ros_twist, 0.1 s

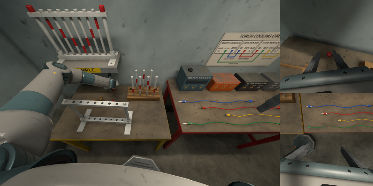R 411 -537 481, 0 0 -100, 0 -100 0, 128. L 776 417 122, 58 39 -71, 56 -83 0, 56. Base. Camera 132 10 826, 64 10 -76, 15 -99 0

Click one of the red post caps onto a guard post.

right_twist: {linear: {x: 0.000, y: 0.000, z: 0.000}, angular: {x: 0.00, y: 0.00, z: 0.00}}
right_gripper: {position: 0.128}
left_twist: {linear: {x: 0.030, y: 0.004, z: -0.115}, angular: {x: 0.02, y: -0.01, z: -0.12}}
left_gripper: {position: 0.056}
cmd_vel: {linear: {x: 0.000, y: 0.000}, angular: {z: 0.00}}
